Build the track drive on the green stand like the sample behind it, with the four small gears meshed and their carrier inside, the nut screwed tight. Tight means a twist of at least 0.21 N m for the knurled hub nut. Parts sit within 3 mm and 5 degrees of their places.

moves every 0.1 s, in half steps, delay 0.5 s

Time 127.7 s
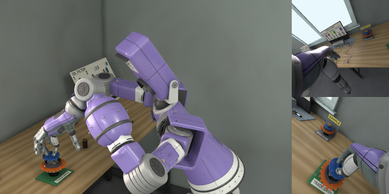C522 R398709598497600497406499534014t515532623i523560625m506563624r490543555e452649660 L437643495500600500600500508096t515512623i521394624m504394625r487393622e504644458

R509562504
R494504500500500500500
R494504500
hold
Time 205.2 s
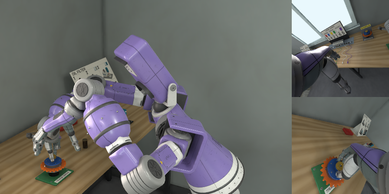C522 R399713599500600500486500599034t512522624i524570625m505571625r490542559e446643631 L436644495500600500600500508096t515512623i521394624m504394625r487393622e503645459

hold
hold
R500500500500498500500
hold
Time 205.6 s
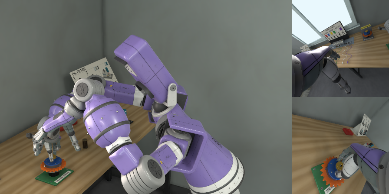C522 R399713599500600500486500599032t514523624i523570626m506571625r490540565e446643631 L436644495500600500600500508096t515512623i521394624m504394625r487393622e503645459

R501500503500496500500
R501500503500492500500
R500500500500472500500
R500500500500450500500
R500498500500438500500e510476542
R500498500500440500500
R500500500500460500500
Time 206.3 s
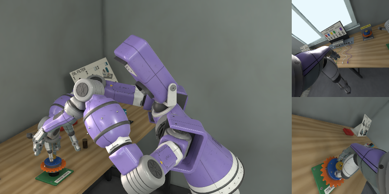C522 R400713599500600500485500599033t515523624i523570626m506571625r490540566e446643631 L436644495500600500600500508096t515512623i521394624m504394625r487393622e503645459

hold
R500500500
hold
Rt500502500i500496500m500497500
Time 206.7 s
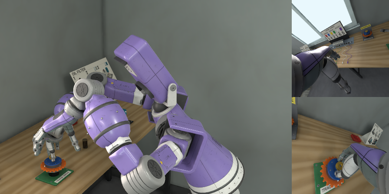C522 R400713599500600500457500590033t515523624i523570626m506571625r490540566e447640637 L436644495500600500600500508096t515512623i521394624m504394625r487393622e503645459

Rt500508500i500494500m500495500
Rt500510500i500494500m500495500
Rt500504500i500494500m500495500
Rt500498500i500498500m500497500
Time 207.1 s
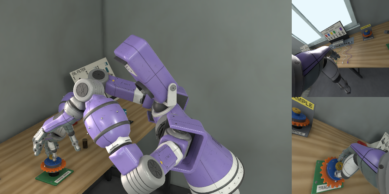C522 R400713599500600500441500581033t515523624i523570626m506571625r490540566e448639641 L436644495500600500600500508096t515512623i521394624m504394625r487393622e503645459

Rt501512497i499493498m500494498r500500499
Rt502526491i498488495m500489495r500500497
Rt504535486i498484494m499486493
Rr500500497
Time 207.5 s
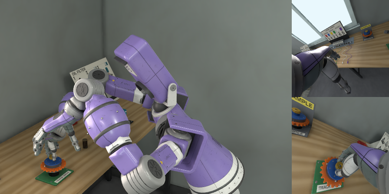C522 R400713599500600500442500581023t515527625i524565626m506566626r490540566e448639641 L437644494500600500600500508096t515512623i521394624m504394625r487393622e503645459

R500500500500506500500i498484494m499485493r500500497
R500500500500514500500t503532487
R500500500500522500500r500500497
R500500500500526500500
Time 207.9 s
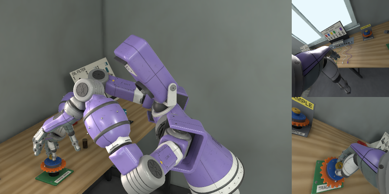C522 R400713599500600500442500581021t515528624i523563625m507564625r490541564e448639641 L436644495500600500600500508096t515512623i521394624m504394625r487393622e503645459

R500500500500526500500t504530488m500486494r500501497
R499500502500526500500t504523492i497489496m500490496r500501497
R499500502500528500500t505521493i497490497m500491496
R500500500500528500500t507523493i497489497m500489496r500501498e497506480
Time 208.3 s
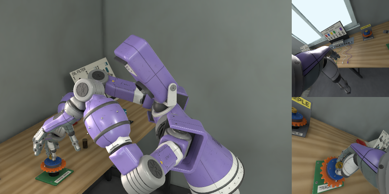C522 R400713599500600500447500585019t515529624i525563625m506564625r490541561e447639640 L437644495500600500600500508096t515512623i521394624m504394625r487393622e503645459

R502500501500528500500t508526491i497488496m499487495
R502500501500528500500t510529489i497487495m499485494r500501499
R502500501501528498500t511528490r500501500
R502500501501528498500t513527490i497488496
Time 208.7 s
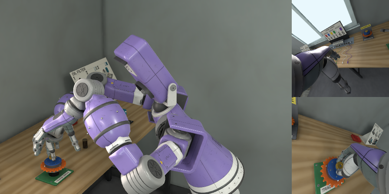C522 R399713599500600500464500593019t512529624i525562625m506565625r490542557e447641636 L436644494500600500600500508096t515512623i521394624m504394625r487393622e503645459

R504500501500524500500
R504500501500520500500
R504500501500512500500t516527490m499486494
hold
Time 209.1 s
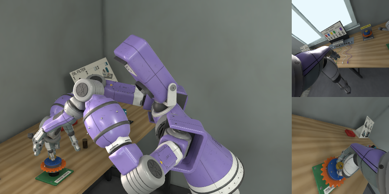C522 R399713599500600500482500598019t509530624i524561625m506566625r490543555e446643632 L436644495500600500600500508096t515512623i521394624m504394625r487393622e503645459

Rt517526491
hold
Rt513520494i498491497m499489496
Rt504507499i499497499m500496499
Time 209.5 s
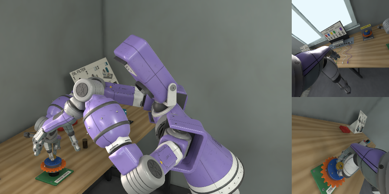C522 R399713599500600500497500600019t508530624i524561625m507566625r490543556e445645629 L436644495500600500600500508096t515512623i521394624m504394625r487393622e503645459

Rt499500500i500501500m500501500
Rt500499500m500501500
Rt501499500i499502500m500502500
Rt501498500i499502500m500502500
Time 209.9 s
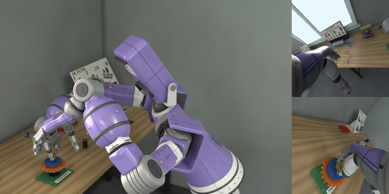C522 R399713599500600500497500600019t509529624i525561625m507566625r490543556e445645629 L436644495500600500600500508096t515512623i521394624m504394625r487393622e503645459

Rt502495500i500506500m500505500r500499502
Rt504495500i499507500r500499505
Rt505497500m499502500r500497506
Ri499502500r500498507
Rr500499505
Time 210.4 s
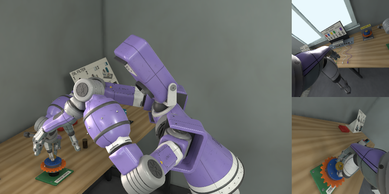C522 R400713599500600500498500600024t508527624i525564626m507567626r490543556e445645629 L436644495500600500600500508096t515512623i521394624m504394625r487393622e503645459

Rt501501501i500499500m500499500
Rr500500502
Rt501501500
hold
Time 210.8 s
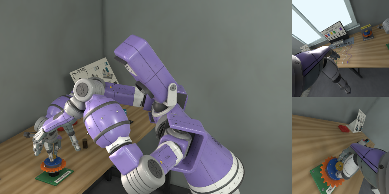C522 R400713599500600500498500600034t512522624i524571626m507572626r490541560e445645629 L436644495500600500600500508096t515512623i521394624m504394625r487393622e503645459

R500496500t501498500i500502500m500501500
R502478501t501492500i500507500m500507500e503482499
R504456501500496500500t500487500i500512500m500513500e507466505
R516436504500482500500t500489500i500511500
R529426507500470500500t500493500e519436539
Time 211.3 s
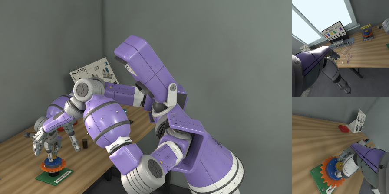C522 R400713599500600500498500600033t514523625i524571626m506571626r490540566e445645629 L436644495500600500600500508096t515512623i521394624m504394625r487393622e503645459

R535420509500464500500e529422543
R535424509500464500500e532426540
R529442507501470498500
R522458504501478498500
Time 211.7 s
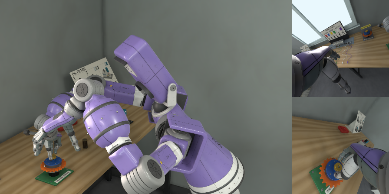C522 R400709599500600500497500600046t515516625i524577626m506578626r490540566e446642629 L436644495500600500600500508096t515512623i521394624m504394625r487393622e503645459

R512478502501488498500
hold
hold
R498500499
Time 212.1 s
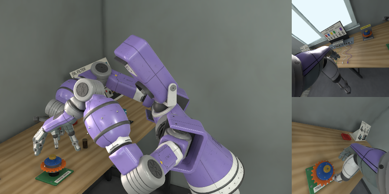C522 R406694600499600500474500597059t515510625i524584626m506584626r490540566e451628638 L437644495500600500600500508096t515512623i521394624m504394625r487393622e503645459

hold
R500500500
hold
hold
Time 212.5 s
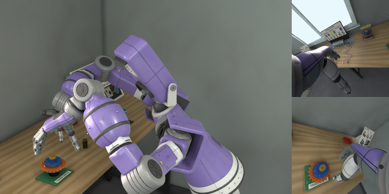C522 R409688601500600500464500593059t515510625i524584626m506584626r490540566e454624641 L436644495500600500600500508096t515512623i521394624m504394625r487393622e503645459

hold
hold
hold
hold
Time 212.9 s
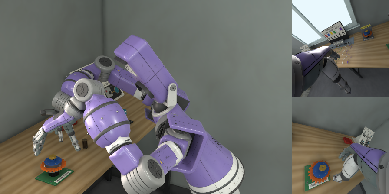C522 R409688601500600500464500593059t515510625i524584626m506584626r490540566e454624641 L436644495500600500600500508096t515512623i521394624m504394625r487393622e503645459

hold
hold
hold
hold
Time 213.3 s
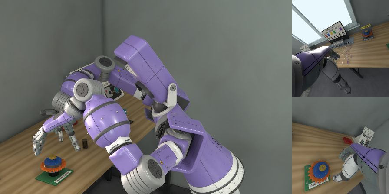C522 R409688601500600500464500593059t515510625i524584626m506584626r490540566e454624641 L436644495500600500600500508096t515512623i521394624m504394625r487393622e503645459

done
